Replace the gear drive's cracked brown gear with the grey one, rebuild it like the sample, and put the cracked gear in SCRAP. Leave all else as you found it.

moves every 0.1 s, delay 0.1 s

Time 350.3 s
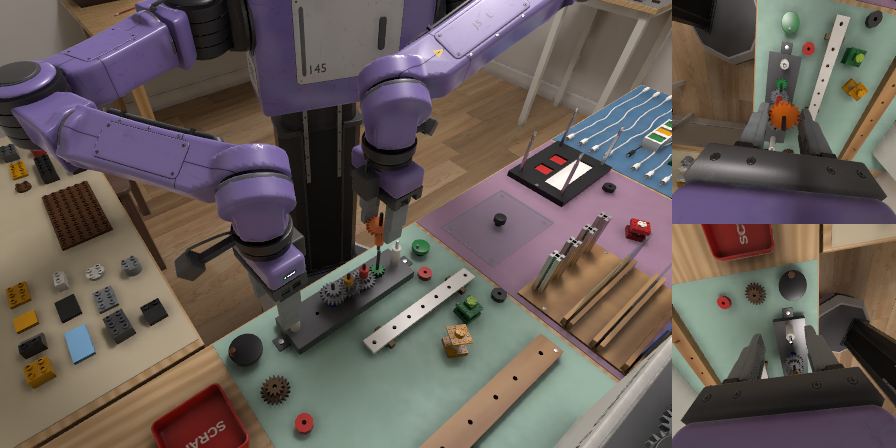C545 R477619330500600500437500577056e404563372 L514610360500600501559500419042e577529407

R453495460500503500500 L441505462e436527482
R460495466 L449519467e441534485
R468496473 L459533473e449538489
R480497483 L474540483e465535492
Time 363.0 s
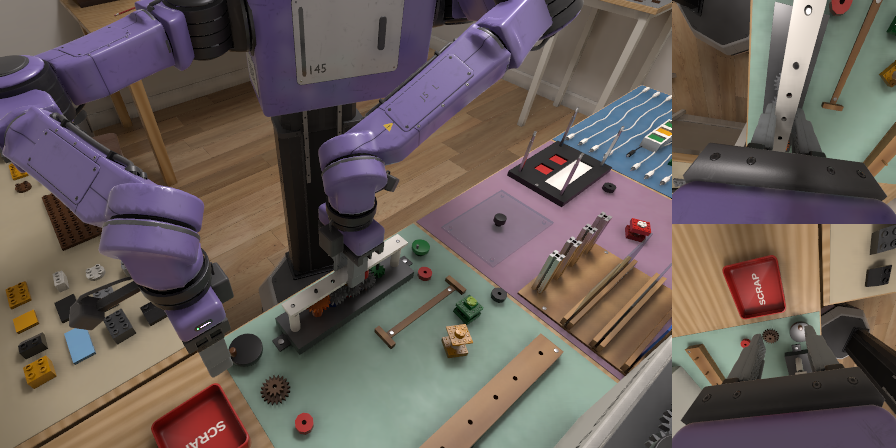C545 R461618317500600500439500579056e400563375 L506631356500600500561500421025e568541402

L500502501500501500500
L500501501500502500500
L499501500
hold
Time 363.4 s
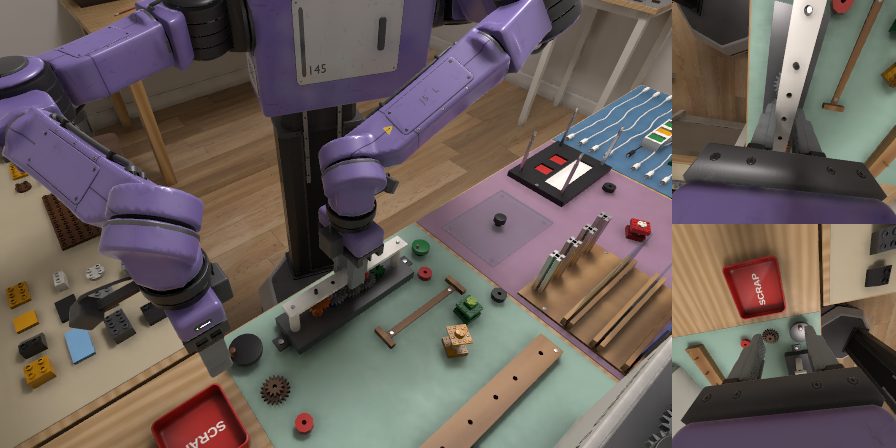C545 R461618317500600500439500579056e400563375 L506632356500600500561500421025e568542402

L499501499500499500500
L500501499
L501501500
L501501501501501500500
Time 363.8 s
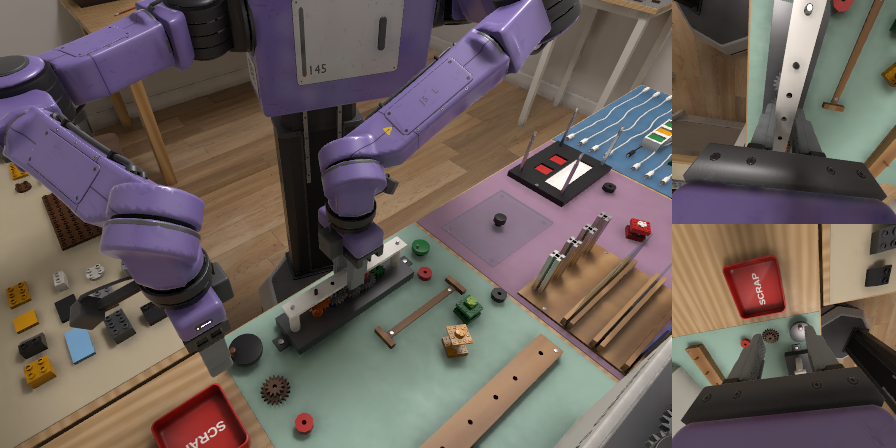C545 R461618317500600500439500579056e400563375 L506632356500600500561500421025e567542401

L501501501
L500502501500501500500
L500503500
L500504500
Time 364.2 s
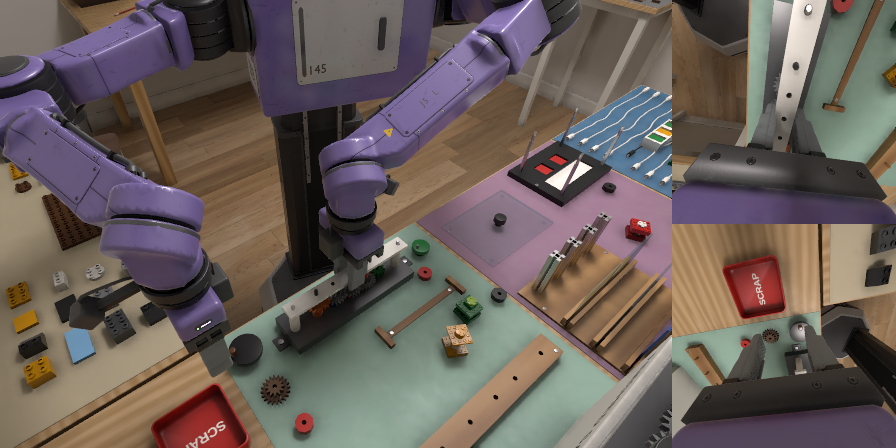C545 R461618317500600500439500579056e400563375 L506633356500600500561500421025e567542401

hold
hold
hold
L500501500500500500513
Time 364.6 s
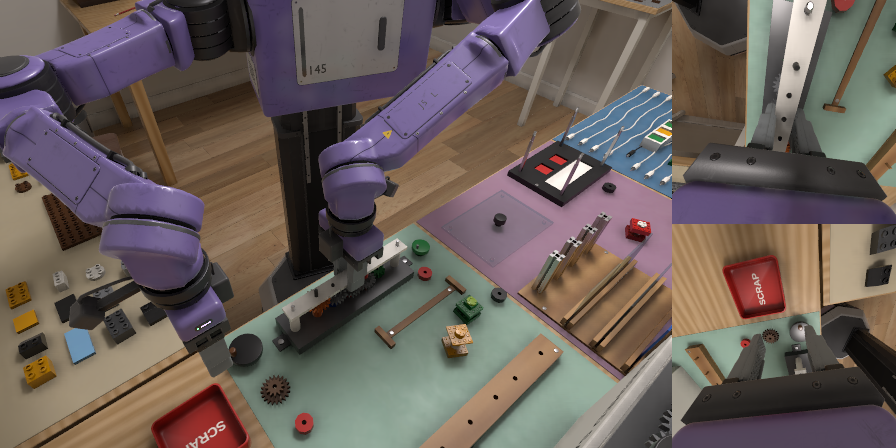C545 R461618317500600500439500579056e400563375 L506633356500600500561500421025e567543401

hold
hold
hold
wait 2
R511504496500500500486 L500483501
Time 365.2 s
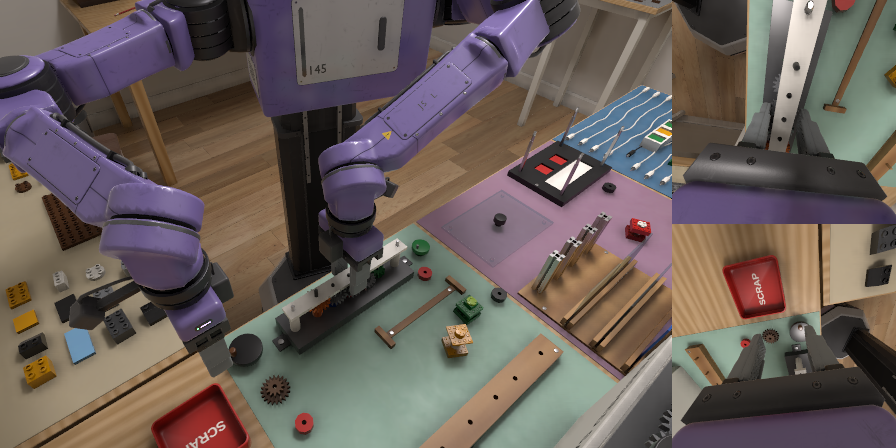C545 R461618317500600500439500579056e400563375 L506634356500600500561500421038e567543401

R522509490 L502468501500502500504
R537514484 L513462504500510500500e519479508
R548518479e544511476 L526467509500521500496e533485509
R555521477e552513475 L542479514501534500500e548493512
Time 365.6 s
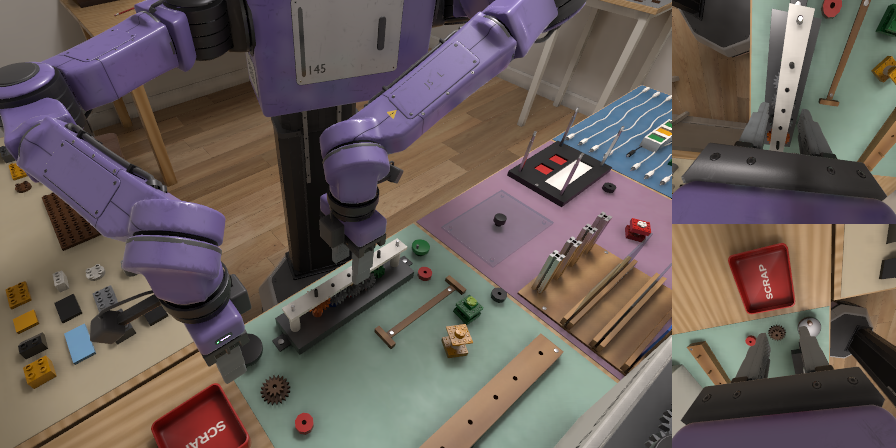C545 R470621312500600500439500579042e409564370 L509624357500600500554500416039e572537403

R557525476499500500514e556515477 L552489518501544500504e557501515
R551532478e554517482 L559497520501549500500e562507519
R543539482499500500487 L560501521500552500495e561512522
R528540488 L558509521500551500500e558518524
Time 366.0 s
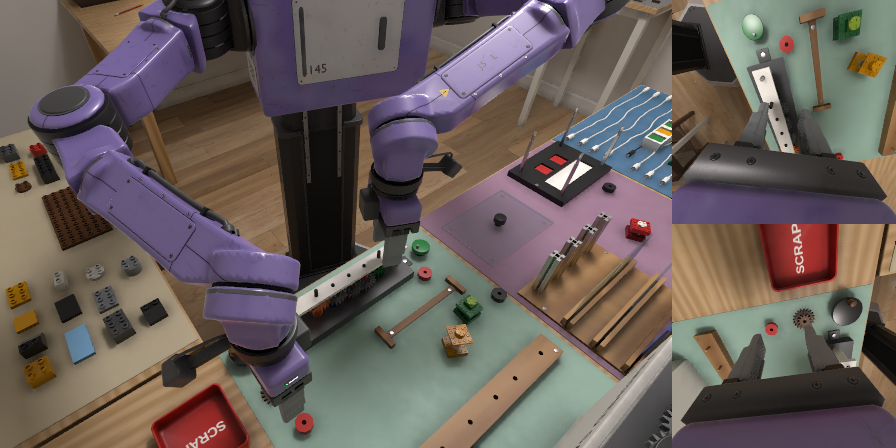C545 R486630305500600501439500579044e426569363 L526621363500600500508500400038e590538409

R516536494 L553518519500547500505e551522524
R506525497 L541534515500535499500e536528516
R502516499 L526545510500522499500e520529507
L513545506e508528500
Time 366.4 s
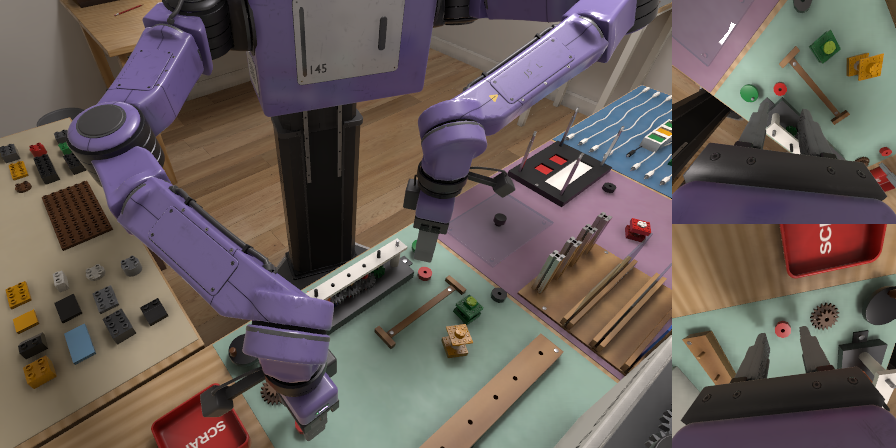C545 R490640304500600500439500579044e431573363 L541632368500600500464500407043e604546415

L505538503
L501525501
L500515500500501500500
hold
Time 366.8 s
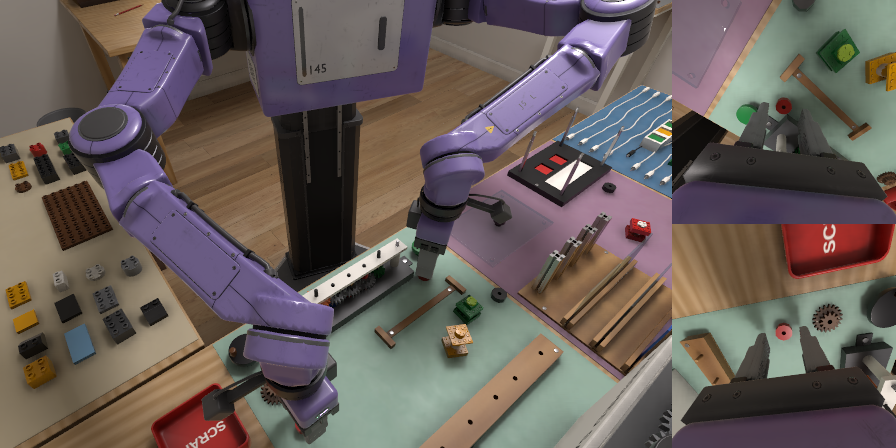C545 R490640304500600500439500579044e431574363 L541640369500600500462500408043e604552414

L500503500
hold
hold
hold
R500507500 L500506501
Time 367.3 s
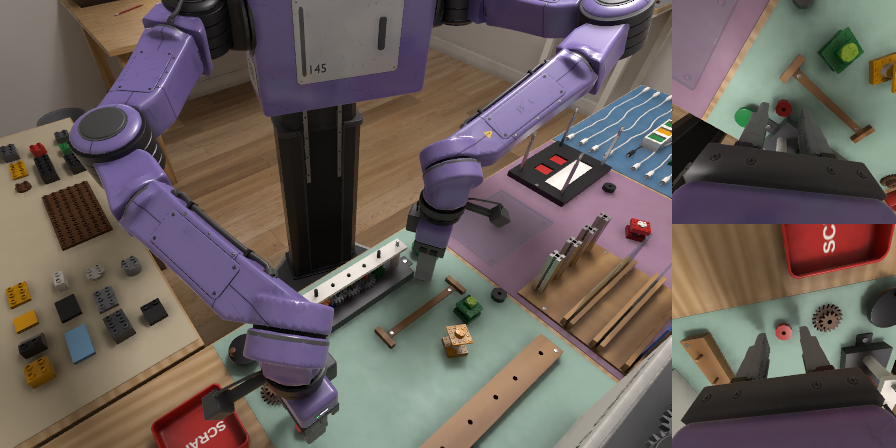C545 R490640304500600500439500579044e431574363 L541640369500600500461500408043e604552414

R500513500 L500513501
R500519500 L500518501500499500500
R500519499 L500518500
R500513500 L500513500
